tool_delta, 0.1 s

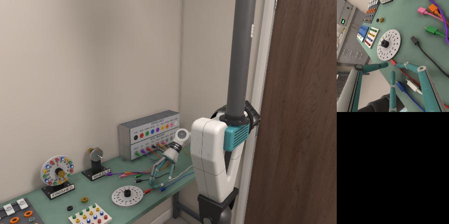R -65 678 960, -53 67 -52, 48 74 47, 22, tips 0 -22 199, 13 8 200, -13 8 200. Base. Camera 716, 1 29 96, 100 -2 0

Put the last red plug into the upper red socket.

R500500500500500500498t500500499i498499500m502499500
